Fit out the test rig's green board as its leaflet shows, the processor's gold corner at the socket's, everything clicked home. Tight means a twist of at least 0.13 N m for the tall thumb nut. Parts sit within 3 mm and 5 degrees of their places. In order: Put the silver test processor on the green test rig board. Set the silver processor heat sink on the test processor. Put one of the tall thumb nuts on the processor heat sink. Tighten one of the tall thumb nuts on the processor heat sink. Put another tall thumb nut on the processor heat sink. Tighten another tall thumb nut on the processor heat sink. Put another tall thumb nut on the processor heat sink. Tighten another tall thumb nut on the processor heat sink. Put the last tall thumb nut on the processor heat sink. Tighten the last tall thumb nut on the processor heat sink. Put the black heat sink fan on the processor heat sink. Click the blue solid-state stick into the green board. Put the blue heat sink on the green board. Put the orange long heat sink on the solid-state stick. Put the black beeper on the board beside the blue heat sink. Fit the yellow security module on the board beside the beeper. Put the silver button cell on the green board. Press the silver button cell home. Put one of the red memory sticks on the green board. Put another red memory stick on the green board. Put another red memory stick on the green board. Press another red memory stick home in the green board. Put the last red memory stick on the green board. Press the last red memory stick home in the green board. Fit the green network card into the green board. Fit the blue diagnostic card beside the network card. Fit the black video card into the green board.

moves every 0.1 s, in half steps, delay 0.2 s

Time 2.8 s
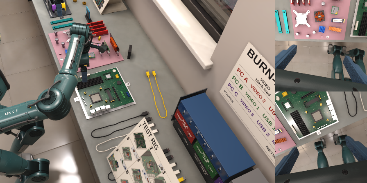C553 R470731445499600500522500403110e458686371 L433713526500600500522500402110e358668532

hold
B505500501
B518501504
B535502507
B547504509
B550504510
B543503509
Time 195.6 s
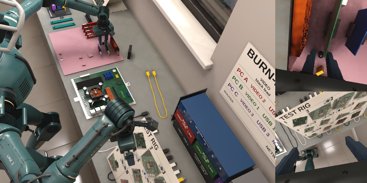C553 R519704346516599504523500403110e459688304 L485788549501600500409500458025e412712544

hold
L500500500
hold
hold
hold
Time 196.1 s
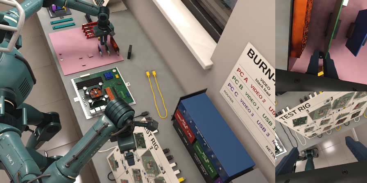C553 R519704346516599504523500403110e459688304 L485788548501600500409500458011e413712543

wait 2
L500476500
L502452499
L504432495
L506428485
L513434467
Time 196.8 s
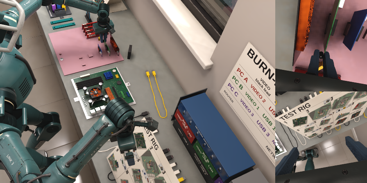C553 R519704346517599504523500403110e459688304 L485782548501600500409501458010e412710544

L519450447e512476493
L529470419e532478485
L535486399
L540502388
L540516385
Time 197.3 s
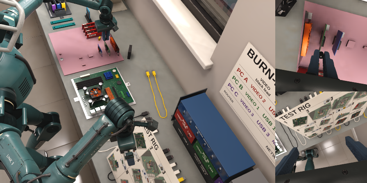C553 R519704346517599504523500403110e459688304 L490769535501600500409500458010e414704543

L541528387
L539536391e564512455
L533542403e557512456
L527544418
L518542445
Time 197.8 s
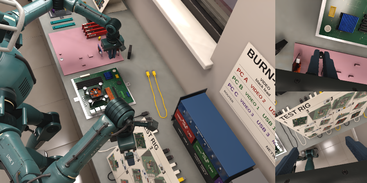C553 R519704346516599504523500403110e459688303 L500775506500600500409500458010e429706534

L512534470
L504520489
hold
hold
hold
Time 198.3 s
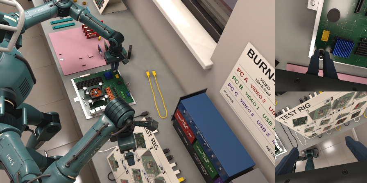C553 R519704346517599504523500403110e459688304 L503783495500600500409500458010e437710527

L500504500
L502510499
L500512497
L500510500
L500506500
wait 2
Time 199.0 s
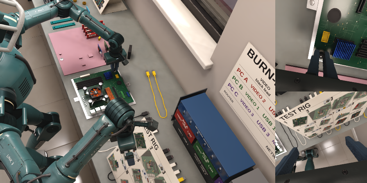C553 R519704346517599504523500403110e459688304 L503785495500600500409500458010e438711526

L497508500498500501500
L497516500
L496522501
L494526502500500503500
L494528502
hold
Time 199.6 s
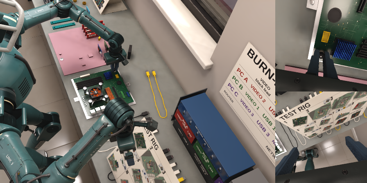C553 R519704346517599504523500403110e459688303 L503785495500600499409500458010e438712526

hold
L496520501
L497512500
L500504500500500500500
L502498499
L502496499
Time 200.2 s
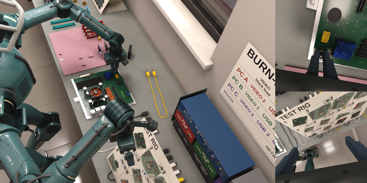C553 R519704346517599504523500403110e459688303 L503785495500600499409499458010e438712526

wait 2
L502496499499500498510
L502496499499500498508
hold
L498500501
L496490505501502502500
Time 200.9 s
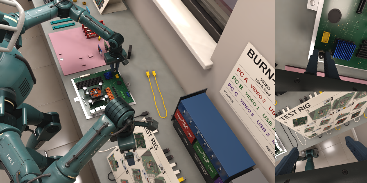C553 R519704346517599504523500403110e459688304 L504785495501600499409500458018e437712527

L494472515500504500500e495478509
L485456537500512500500
L473450569500524500500
L461454596500534500503
L453464615500540500500
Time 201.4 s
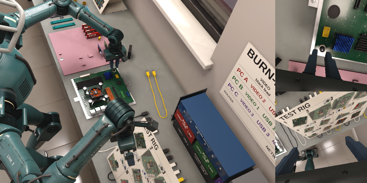C553 R519704346516599504523501403110e460689304 L502780499500600499408500461018e435708529

L451474622501542502500e427486547
L450482625501542502500
L449492626500542500500
L449504626500542500500
L454514617500542500500
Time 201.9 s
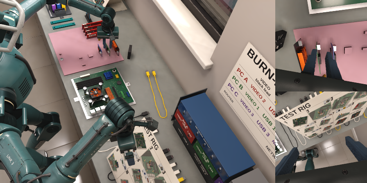C553 R519703346517599504523500403110e459688304 L491770528501600499400501495021e417704541

L459528600501540502500
L468536573501532502500e480508510
L482542542500520500500
L494532518502510499500
L499518506
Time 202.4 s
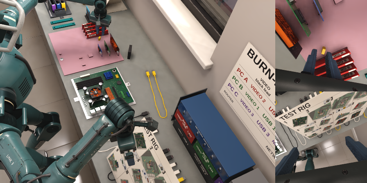C553 R519704346516599504523500403110e459688303 L479775555500600499404501529021e406708546

hold
L500500500500500500500
hold
hold
L500518500500498500500
L500536500500496500500
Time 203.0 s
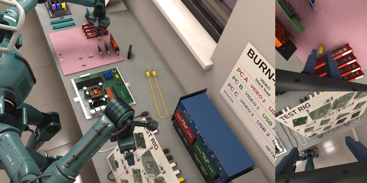C553 R519704346516599504523500403110e459688303 L478780558501600499406501534021e406709546

L500542500
L500534500500498500500
L500520500
hold
hold
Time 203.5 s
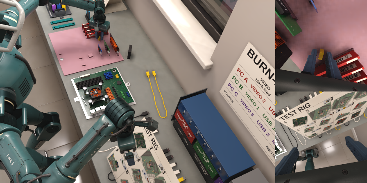C553 R519704346516599504523500403110e459688303 L478788558501600499405501531021e407712546

L500500500500500500479
hold
hold
hold
hold
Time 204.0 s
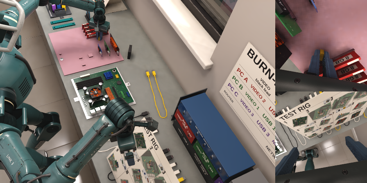C553 R519704346516599504523500403110e459688303 L478788558501600499405501531008e407712546

hold
L500476500500496500500
L500452497500492500500
L506434488500484500500
Re500500500 L510436474500476500500e500472500
L523442449500472500500
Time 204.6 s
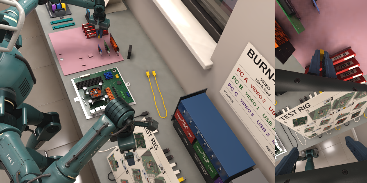C553 R519704346516599504523500403110e459688303 L478782557501600499404501528007e406710546

L532452424498472501500
L541468402498472501500
L545480389500472500500
L547492382500472500500e556492474
L547500382500472500500e565490467
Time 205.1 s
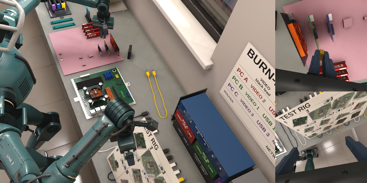C553 R519704346516599504523500403110e459688303 L486769539500600499400501503007e410705545

L549510384500472500500e570498460
L549516384500472500500e571506455
L547522385499472498500e572508449
L546530386499472498500e570512443
L541536397499472498500e560514443
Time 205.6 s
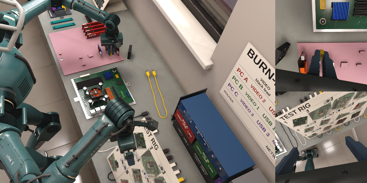C553 R519704346517599504523500403110e459688303 L498771509500600500402500478007e427704536

L534542413500474500500
L523538444500482500500
L514534469
L506522488499498498500
hold
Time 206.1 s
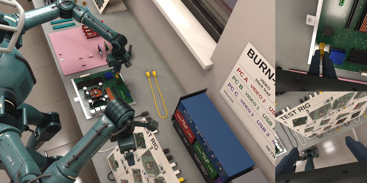C553 R519704346517599504523500403110e459688304 L507780487500600500409500459007e442708522

hold
hold
L500504500
L498510501
L498514501
L501514502
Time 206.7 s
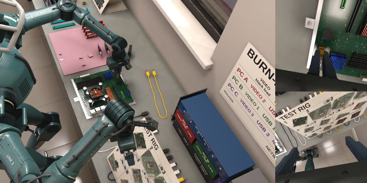C553 R519704346517599504523500403110e459688304 L508783486500600499409500458007e443710521

hold
L500502500
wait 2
L498508501498500501500
L496516501500500503500
L494522502
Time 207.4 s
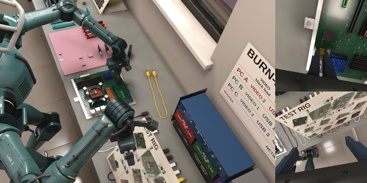C553 R519704346517599504523500403110e459688304 L508785486500600499409500458007e443712520

L494528502
L494530502
hold
hold
L496520501
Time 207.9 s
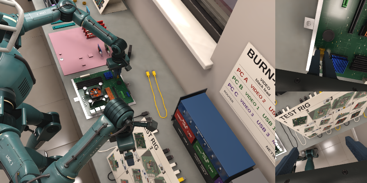C553 R519704346517598504523500403110e459688303 L508785486501600499409500458007e443712520

L497512500
L498504501
L500496500500500500500
hold
hold
hold
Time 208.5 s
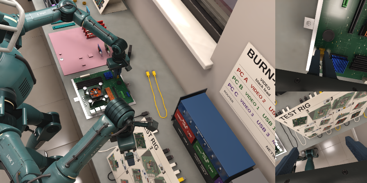C553 R519704346516599504523500403110e459688304 L508785486500600499409499459007e443712520

hold
L500500500
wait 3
L500500500500500500510
L500500500500500500508
hold
hold
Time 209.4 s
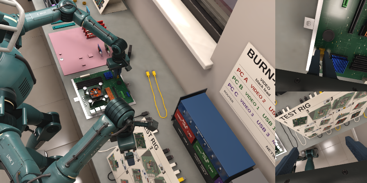C553 R519704346517599504523500403110e459688304 L508785486500600499409500458012e443712520

L497492500
L494474502
L482458506499498498500
L452460517500494500500
L418472528500490500516
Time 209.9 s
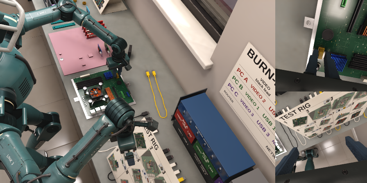C553 R519704346516599504523500403110e459688304 L507783486500600499409500458015e442711521

L393482538500488500500
Re500502500 L376492543498488501500e404484575
L369498544500488503500
L369504544500488503500
L369508544501488502500
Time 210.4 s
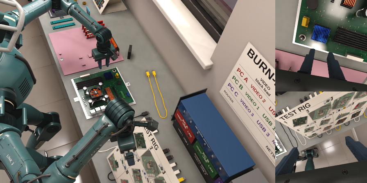C553 R519704346516599504523501403110e459688304 L486776494501600499413501451031e425706537

L368514545500488500500
L368518545498488501500
L374520543500488503500
L384520540501490502500
L403522532501490502500
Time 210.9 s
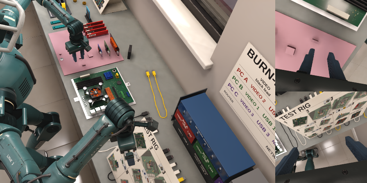C553 R519704346516599504523501403110e460689304 L452778505501600499419501442031e392708549

L433524522
L461522512
L484512505
L497504502500498500500
hold
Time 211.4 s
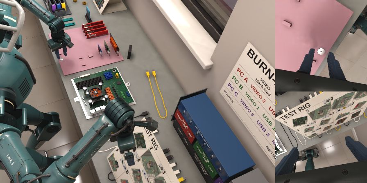C553 R519704346516599504523500403110e460689304 L430784512501600500423501437031e367709548

hold
L500500500
hold
L500510500
L500522500
L501526502
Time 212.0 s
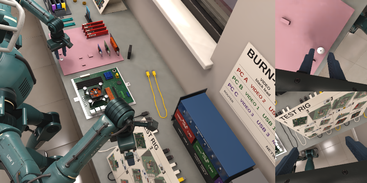C553 R519704346517599504523500403110e460689304 L430784513501600500423501436031e366709548

L500524500
L500514500
L500506500
hold
L498500501500500500469
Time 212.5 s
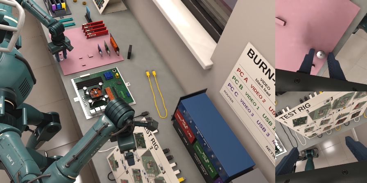C553 R519704346517599504523500403110e460689304 L430790513501600500423501436031e368710549

hold
L500500500
hold
hold
hold
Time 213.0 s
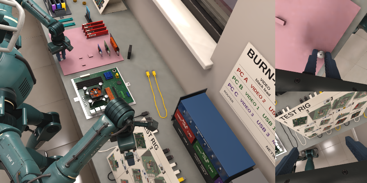C553 R519704346517599504523500403110e460689304 L430790513501600500423501436018e368710548

L508484497
L521466491500498500500
L548456478500494500500
L574458465500492503500e594490510
L596464458500490503500e625484504
L610470452500490500500e635482494
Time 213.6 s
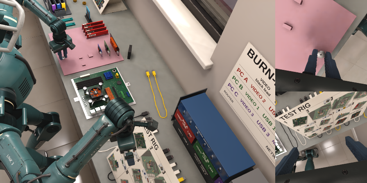C553 R519704346517599504523500403110e460689304 L434784511501600500424501434018e372710549

L613476447499490498500e634484477
L615480446499490498500
L616484448500490497500
L618490446502490499500
L617496445500490500500
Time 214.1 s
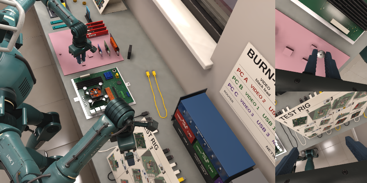C553 R519704346516599504523500403110e459688303 L462776498499600499431499428018e406706546

L615500446499492498500e603498430
Re500504500 L616504448500492497500e593504425
L613510450500490497500e585514421
L600524455499490498500e573522421
L581534465499492498500
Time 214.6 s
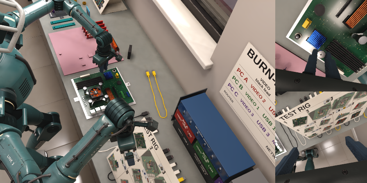C553 R519704346517599504523500403110e460689304 L492775484499600499437499422018e434706529

L554538478502494499500
L527538489
L509526498
hold
hold
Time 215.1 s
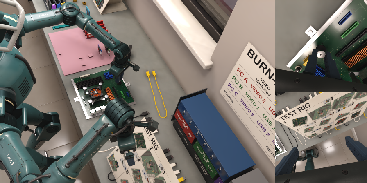C553 R519704346516599504523500403110e459688303 L510783475499600499442499418018e448712513

hold
L501504502
L501510502
L500510500
L500508500
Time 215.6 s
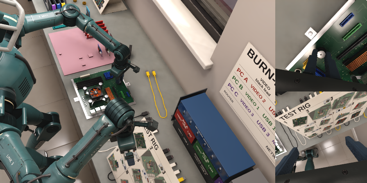C553 R519704346516599504523500403110e459688303 L511784475500600499442499418018e448713513

L500504500
hold
hold
L500500500500500500510
L500500500500500500508
hold
